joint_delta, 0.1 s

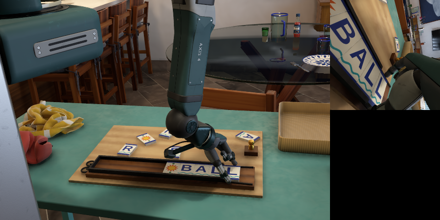R joints 14 91 101 -59 -44, 490 -121 39, 17 -47 -86, 94 34 0, 49, tips 15 3 124, 15 91 125, 7 44 66. Torso joints 943. Base. Camera -256 -573 590, 68 62 -39, 65 -76 -7

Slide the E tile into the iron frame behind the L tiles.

R500500500500500506t500496500i500503500m500499506 B500500500
